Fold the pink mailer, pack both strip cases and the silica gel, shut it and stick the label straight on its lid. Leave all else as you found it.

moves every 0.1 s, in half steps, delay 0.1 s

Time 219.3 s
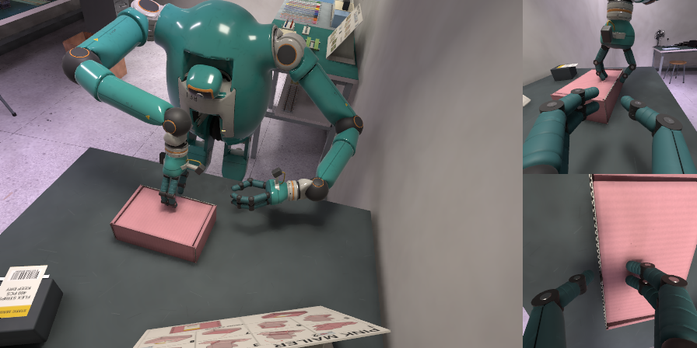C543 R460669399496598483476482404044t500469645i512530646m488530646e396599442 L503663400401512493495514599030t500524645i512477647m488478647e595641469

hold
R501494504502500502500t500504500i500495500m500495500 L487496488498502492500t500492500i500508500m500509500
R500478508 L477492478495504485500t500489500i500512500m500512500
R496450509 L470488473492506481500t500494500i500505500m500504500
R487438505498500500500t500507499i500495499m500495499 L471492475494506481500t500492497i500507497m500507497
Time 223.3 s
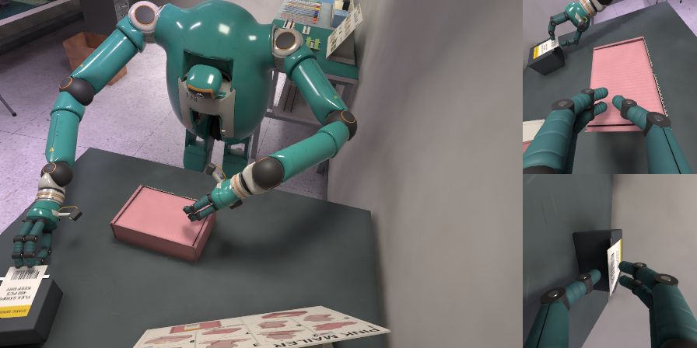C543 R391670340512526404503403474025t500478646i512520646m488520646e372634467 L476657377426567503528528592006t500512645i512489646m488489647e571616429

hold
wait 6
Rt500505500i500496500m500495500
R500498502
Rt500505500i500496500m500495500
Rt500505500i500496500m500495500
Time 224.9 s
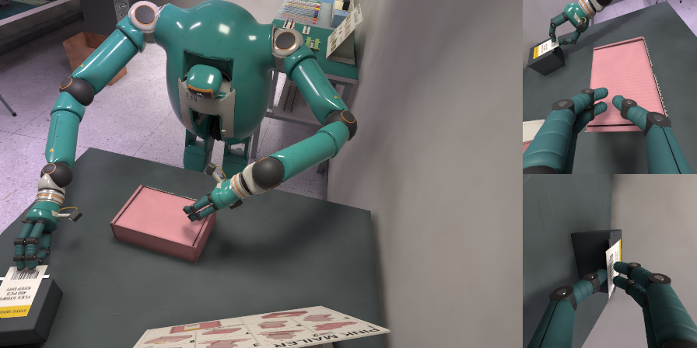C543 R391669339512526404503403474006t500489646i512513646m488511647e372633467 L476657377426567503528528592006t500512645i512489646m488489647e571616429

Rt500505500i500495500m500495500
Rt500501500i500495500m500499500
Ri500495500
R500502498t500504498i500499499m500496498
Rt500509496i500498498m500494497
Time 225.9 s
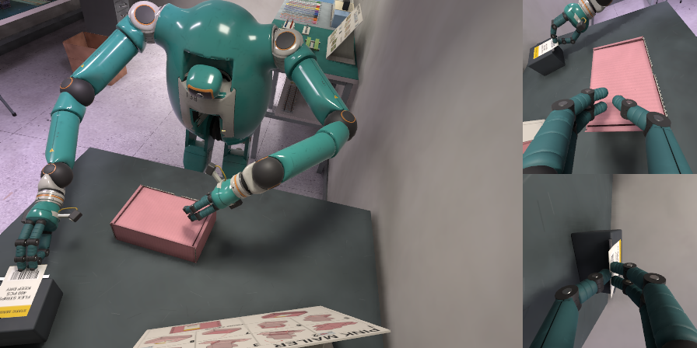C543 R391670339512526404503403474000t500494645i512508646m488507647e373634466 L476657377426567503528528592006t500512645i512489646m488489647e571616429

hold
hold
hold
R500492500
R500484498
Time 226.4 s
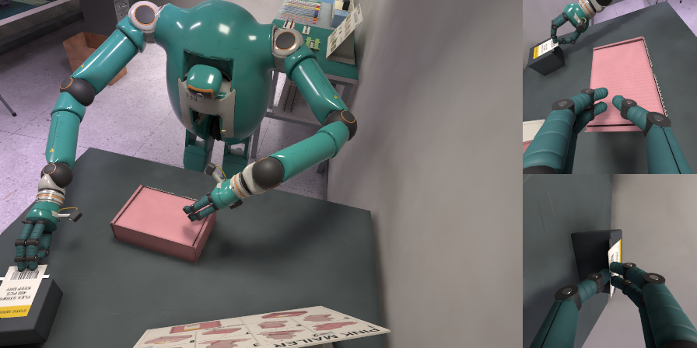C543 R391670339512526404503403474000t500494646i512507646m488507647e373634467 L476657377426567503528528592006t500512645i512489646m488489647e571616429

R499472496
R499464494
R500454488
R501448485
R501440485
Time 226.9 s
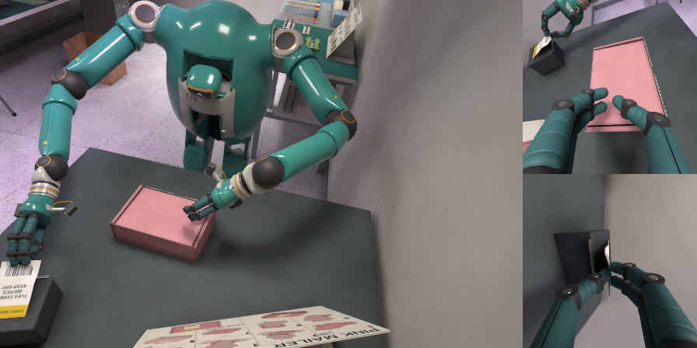C543 R391660337512526404503403474000t500494646i512507646m488506647e369627465 L476656377426567503528528592006t500512645i512489646m488489647e571616429

R502436491
R502442500e479446496
R505452513e474456505
R532476537500506500500e475484517
R565498559500510500500e480514524
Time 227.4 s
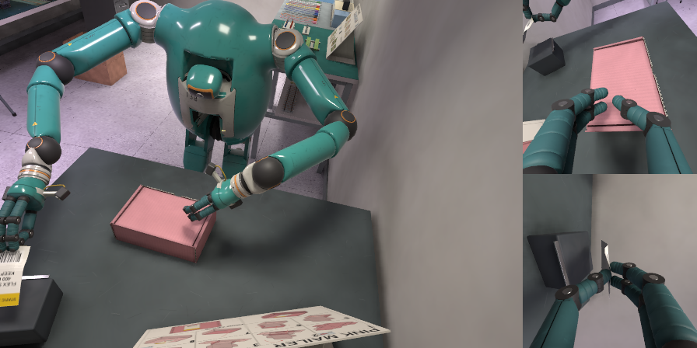C543 R393646338512526404503404474000t500494646i512507646m488506647e364614463 L476656377426567503528528592006t500512645i512489646m488489647e571616429

R581506570498514500500e490530520
R581502570498514500500e501530514 Le502492498
R581502570500516500500e511532504
R581500570500516500500e522532496
R583504571500518500500e533538490
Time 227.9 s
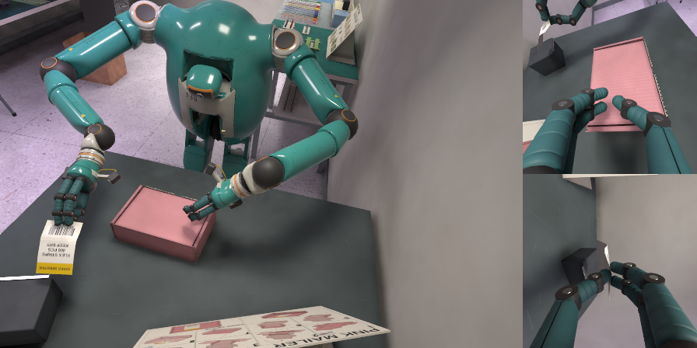C543 R413647357499526403500403474000t500494646i512507646m488506647e362620467 L476656377426567502528528592006t500512645i512489646m488489647e572615428

R583498569500518500500e544538483
R583500571500518500500e553540479
R581500570500518500500e562542475
R583500569500520500500e574542473
R581502568500518500500e580540474
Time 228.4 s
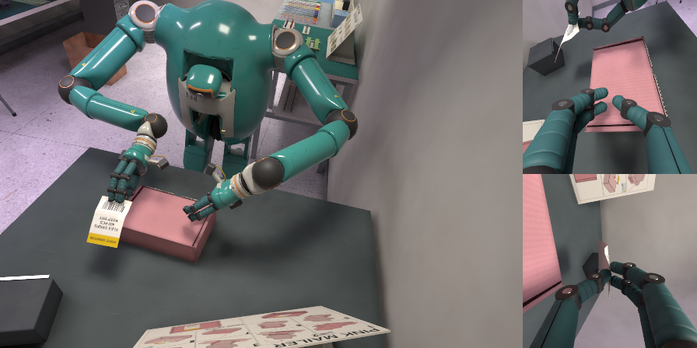C543 R435646376484526405495403474000t500494646i512507646m488506647e374630463 L476657377426567503528528592006t500512645i512489646m488489647e572615428

R569506560500512502500e570534482
R557516550500506502500e553528492
R549518543
R542518537
R527514523
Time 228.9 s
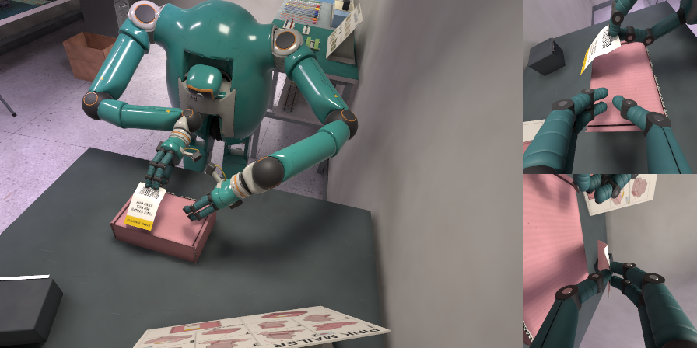C543 R451649390477526406494403475000t500494646i512507646m488506647e390639459 L476656377426567502528528592006t500512645i512489646m488489647e572615428

hold
hold
hold
hold
R498508500
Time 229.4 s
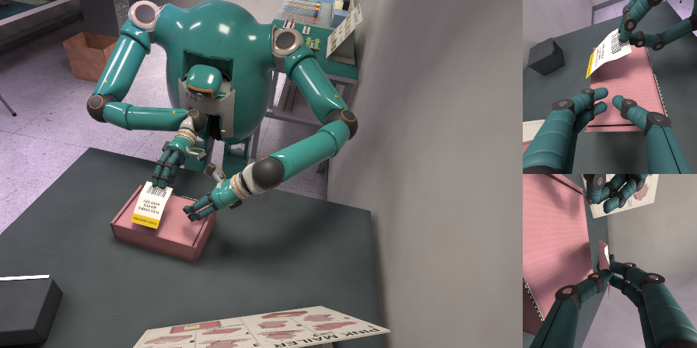C543 R453651392477526406494403475000t500494646i512507646m488506647e393641460 L476657377426567503528528592006t500512645i512489646m488489647e572615428

R498518502i500493497m500493497
R498520502502500500500
R499518504504500497500 L496500501
R501518506509500496500 L474502501
R502522508518500497500e502502500 L449506502
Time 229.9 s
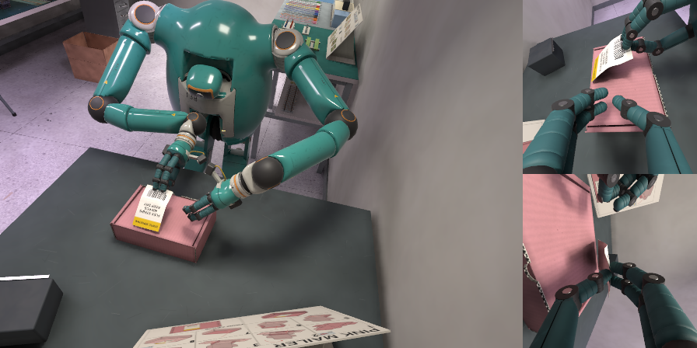C543 R453655393477528407493404473000t500494646i512507646m488506647e393642461 L475657377426567502528528592006t500512645i512489646m488489647e572615428

R502520510526500495500e504500497 L438508504
R502518512533500491500e504500499 L438506504
R504518511538500488500e506500499 L438504504
R504520509539500490500e507498496 L438506504
R501518506533500491500 L438508504
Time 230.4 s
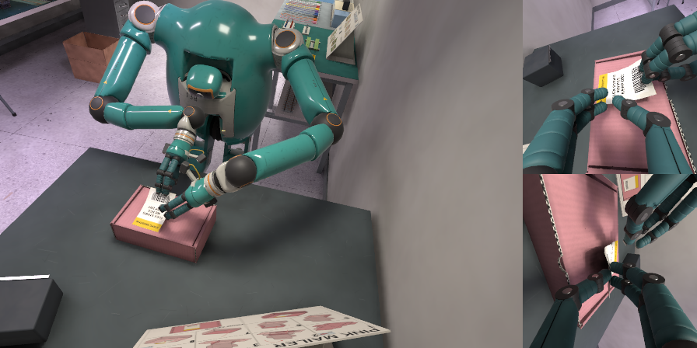C543 R454661396480554418487416447000t500494646i512507646m488506647e394643461 L459658378426567503529528592006t500512645i512489646m488489647e561616424

R500512500525500493500 L441508501
R500508500516500497500 L464516503
L488524502
L500528502
L500528502
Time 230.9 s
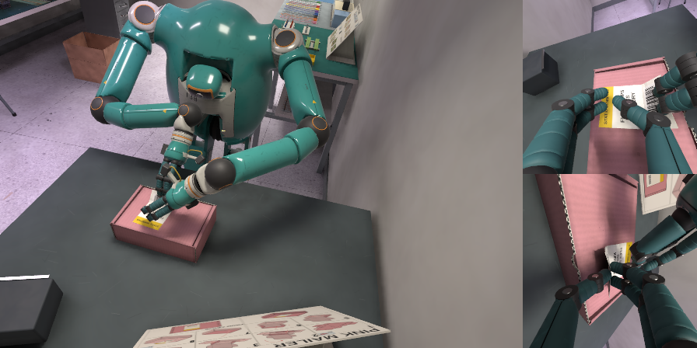C543 R454664397482567428484426435000t500494646i512507646m488506647e395643460 L449662378426567503529528592006t500512645i512489646m488489647e552619422

L500528502
L500526502
L500516500
hold
L502506500
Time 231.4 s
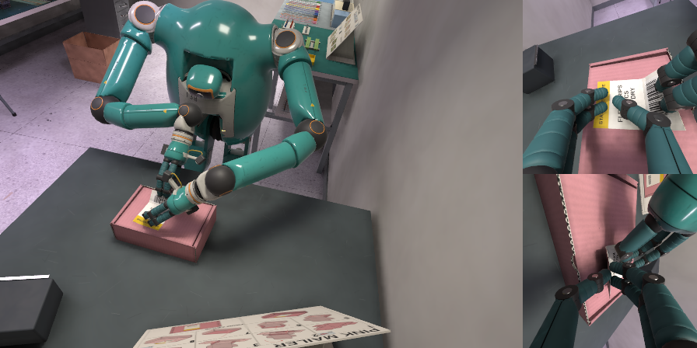C543 R454664397482567428484426435000t500494646i512507646m488506647e395643460 L449668379425567502528528592006t500512645i512489646m488490646e551622423

hold
Rt500506497i500495497m500495497
Rt500502499i500498499m500498499
Rt500499500i500501500m500501500 Lm500498501
Rt500498500i500502500m500502500
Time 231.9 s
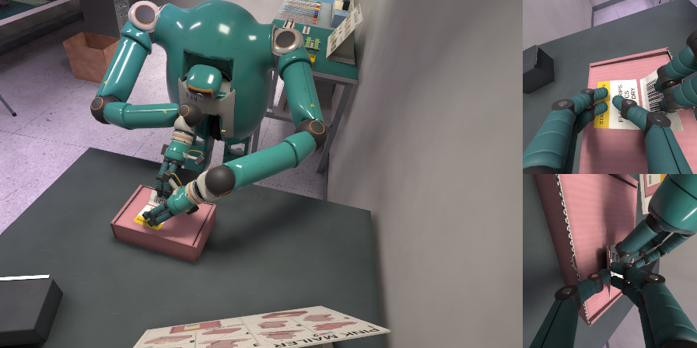C543 R454664397482567428484426435000t500493646i512507646m488506647e395643460 L449668379425567502528529592006t500512645i512489646m488490646e551622423

Rt500497500i500504500m500504500
R498498500t500496499i500505500m500505500
Rt500489499i500510500m500511500
Rt500489499i500507501m500509500
Rt500491499m500506500
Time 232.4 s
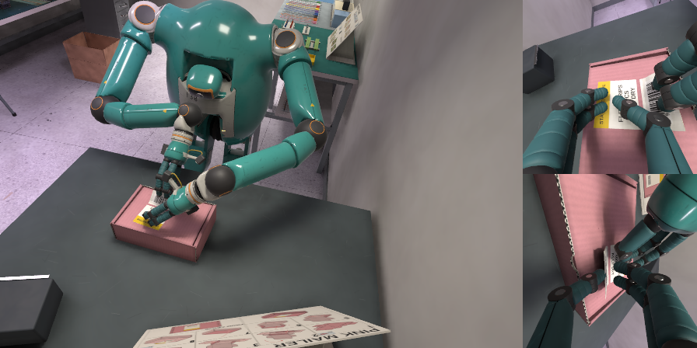C543 R454663397482567428484426435015t500483646i512515646m488514647e395643460 L449668379425567502528529592006t500512645i512489646m488490646e551622423

Rt500495499i500502500 Lm500497501
Rt500498499 Lm500497502
Rt500500499
R501498504t500502499 L502506498
R501496506t500503499 L501506496
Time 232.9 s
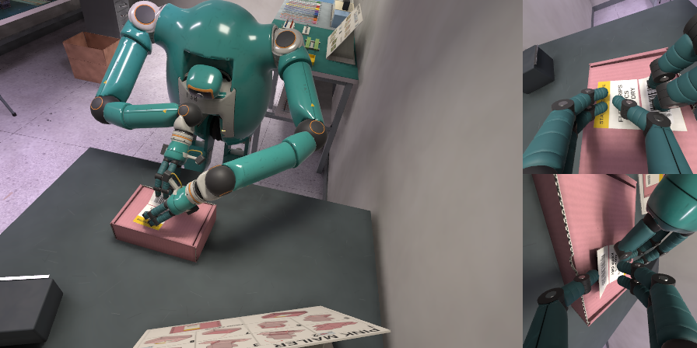C543 R454663396482567428484426435025t500476645i512518646m488518647e395643460 L449668379425567502528529592006t500512645i512489646m488490646e551622423

R502494510t500504500 L501506494
R503488514 L501506494
R506484519t500504499 L499506494m500496501
R507478525t500504499 L499506494
R502470532 Lm500495502
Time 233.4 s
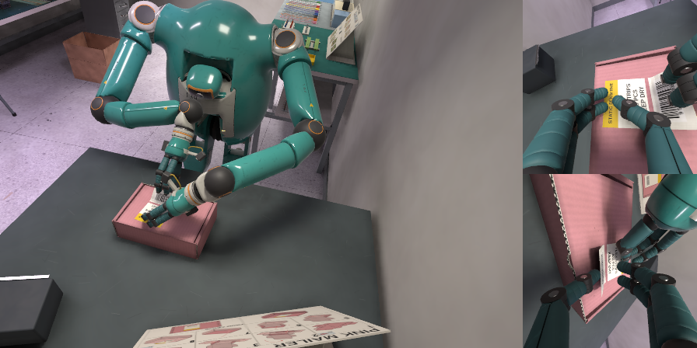C543 R454661399482567428484426435023t500478646i512518646m488518647e395643460 L448668377425567502528528592006t500512645i512489646m488490646e550622423

R469462539t500505499 L502506502
R428458541e434490519 L504506511m500501500
R401460538504500499500e410484532 L507506525504502499500
R394464529507498496500e404478541 L511504535506506499500t500503502
R391468515513494493500 L512502542508510498500t500502501
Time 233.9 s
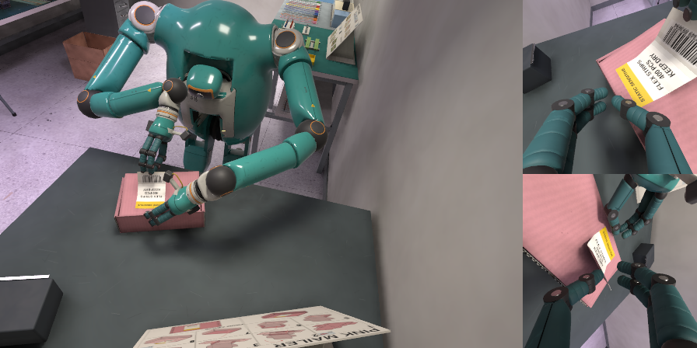C543 R440652409483568429484427434018t500483645i512518646m488518647e384641464 L450669381426567505530527592006t500512645i512489646m488488647e551622423

R389472508517492493500t500500499 L513502546508510500500m500501499e521498504
R387472504519490492500 L511500547510510500500t500499499
R395474504517490493500t500501500 L513500546510510500500t500499500
R435484503511494496500t500501500 L513500546508510500500
R480494500 L512502542506508499500
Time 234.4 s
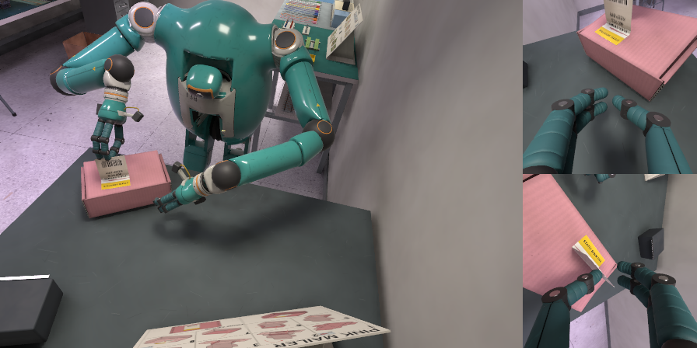C543 R411645411494578438485438423021t500480646i512518646m488518647e359632480 L453669393427566516538520591006t500512646i512489646m488489646e557623425

R500498498500500500500t500502499 L511502535506506499500
R502498500 L509502527
Rt500503499 L504500520502504502500
L502500510502502500500
Rt500504499
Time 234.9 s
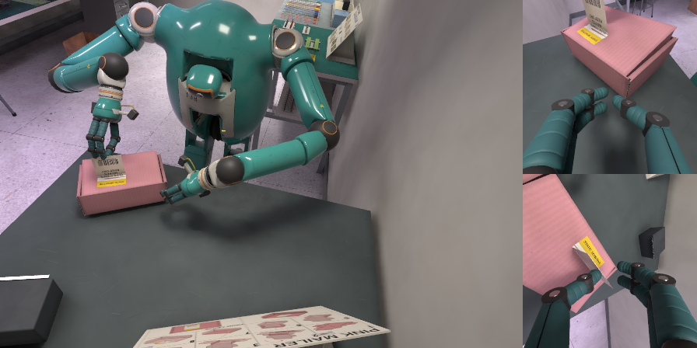C543 R411644411494579439485439422021t500480646i512518646m488518647e357631482 L455669401428566522542516589006t500512646i512489646m488489646e561624427

L500502500500500500500
hold
L500500500
hold
hold
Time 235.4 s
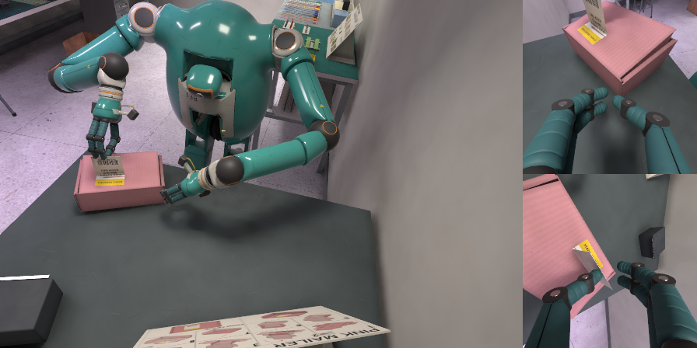C543 R411644411494579439485439422020t500481646i512518646m488518647e357631482 L455669401428566522542516590006t500512646i512489646m488489646e561624427

Rt500503499
L502500502
hold
L500500500
Rt500501500
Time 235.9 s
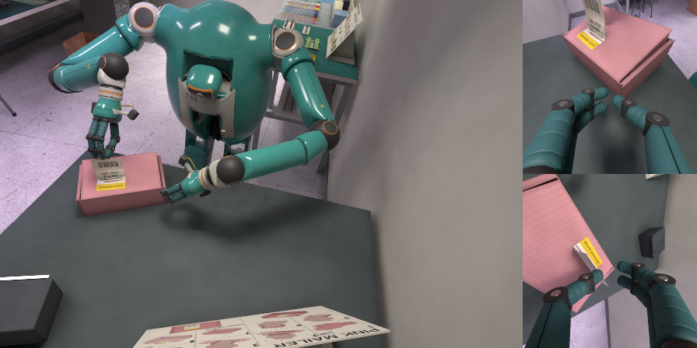C543 R411644411494579439485439423018t500483645i512518646m488518647e357631482 L456669401428566522542516589006t500512646i512489646m488489646e561624427

Rt500498501
hold
R500504498513494502500 L500484500
R501508494531484504500t500499500e494456471 L500456500
R502510489544478504500e491428457 L487448517
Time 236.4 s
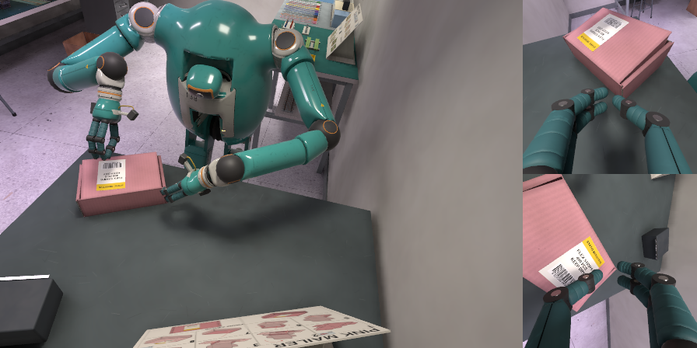C543 R411645411495583444488444418020t500481646i512518646m488518647e357631481 L455666401428566522542516590006t500512646i512489646m488489646e561623427

R500512490550476504500e495420452 L463462548
R500514492550474504500e507426452 L443480574
R500510492550474504500e517430450 L433484585
R500510492550476504500e526436448 L431488585
R502514491550476504500e536444446 L435500582
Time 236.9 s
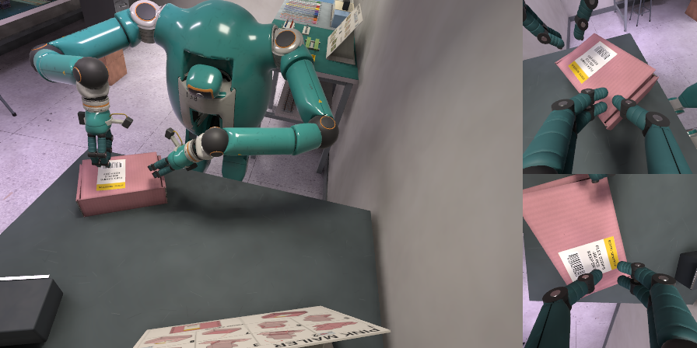C543 R411649409499599485511485402020t500481646i512518646m488518647e358611469 L443658417428566522542516589006t500512646i512489646m488489646e558619424

R504516491544478504500e541454449 L441508573
R503520493535482503500e537468460 L447520563
R501532496523488504500e528482474 L463528548
R500540498509494502500e512498489 L482530522
R500544500e502512500 L497528505
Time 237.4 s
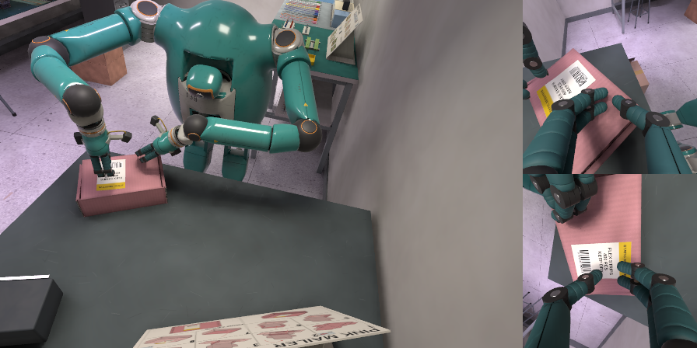C543 R412655408495598517527517405020t500481646i512518646m488518647e367601457 L430662433428566522542516589006t500512646i512489646m488489646e547622422

R500546502500500500500e500520502 L502528500
R500538500 L502524498
R500530500 L502518498
R500524500 L500514500
R500516500 L500510500
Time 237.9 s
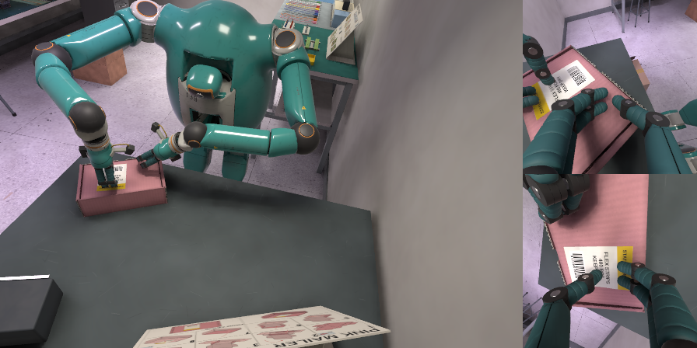C543 R412665408495598517527518405020t500481646i512518646m488518647e368605457 L429668433428565522542516589006t500512646i512489646m488489646e546625424

R500510500 Lm500499501
hold
hold
R501504494 Lm500499502
R500506490
R498504500i500502501
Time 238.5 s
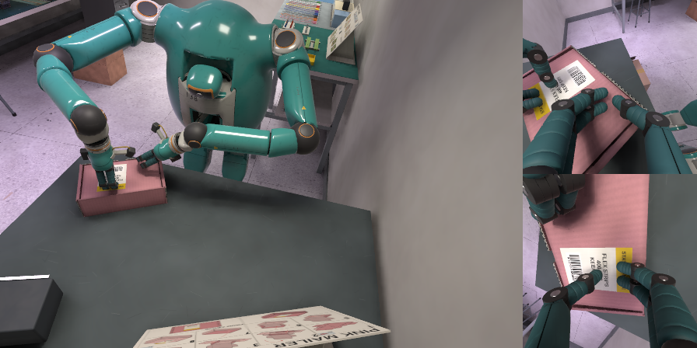C543 R412667408495598517527517405018t500481646i512517646m488516646e368606457 L429668433427565521541517589006t500512646i512489646m488490646e547625424

R494504513m500504501 L500510500
R491504526i500504502m500505501
R489506535 L500510500m500498502
R487508539m500503501
R487508539
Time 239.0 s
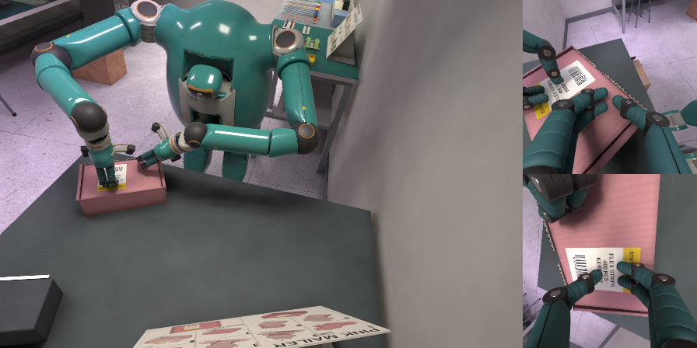C543 R411667412495599516527517405020t500481646i512518646m488519646e365606459 L430668433427565521541517589005t500512646i512489646m488490646e547625424

R486508542m500501501 Lm500497502
R486508543
R486508543m500500501
R486508543
R486508542m500500501 Lm500496501
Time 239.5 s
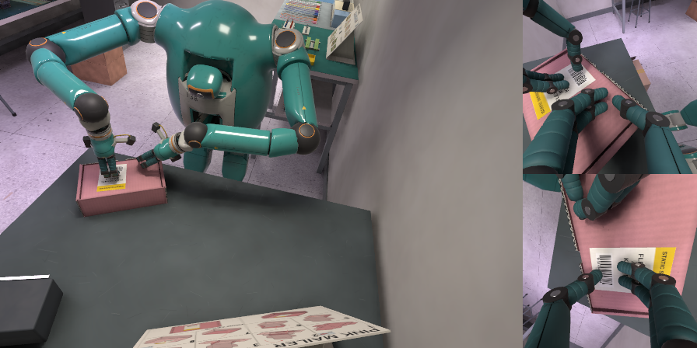C543 R408667422495599515527516405021t500481646i512518646m488519646e358606466 L430668433427565521541517589005t500512646i512489646m488490647e547625424

R487510537m500500501
R488508533m500500501
R491508528m500500501 Lm500496502
R492508522
R495508515
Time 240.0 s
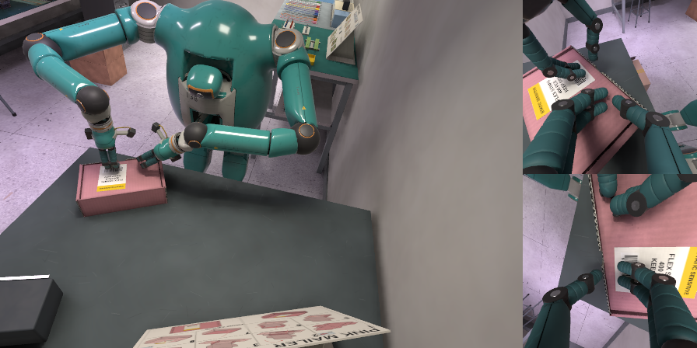C543 R406667430495599516527516405020t500481646i512519647m488518647e353606472 L429668433427565521541517589006t500512646i512489646m488489646e547625424

hold
R497508505i500501501
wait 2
R496500503t500492500i500510501m500510500 Lm500496503
R496490503t500488500i500516501m500516500
R495474497t500489500i500517500m500517499
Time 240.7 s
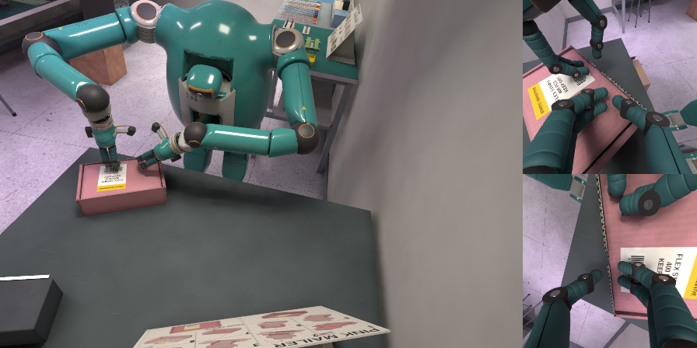C543 R405667432495599516527517405023t500479646i512520647m488519647e353605473 L430668433427565521541517589006t500512646i512489646m488489646e547625424

R494460491i500509500m500508500
R491454485i500500499m500500499
R486454480i500496499m500497500 Lm500495502
R469450465
R454448452 Lm500494502
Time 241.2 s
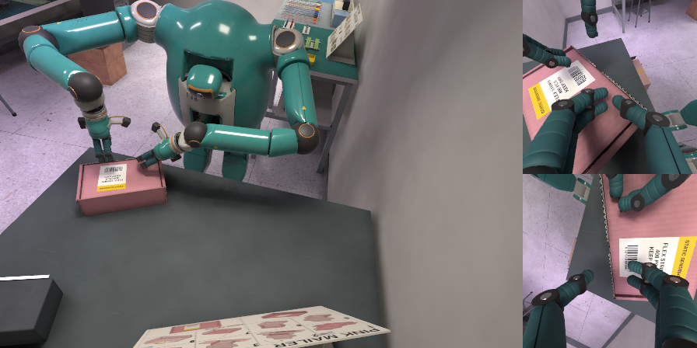C543 R403657429495599516527517405047t500468646i512532647m488532646e352600472 L430668433427565521541517589005t500512646i512489646m488490647e547625424

R448446443e504464491
R451450447e508460488
R469470465e507470493
R489492488
R500502498500500500500
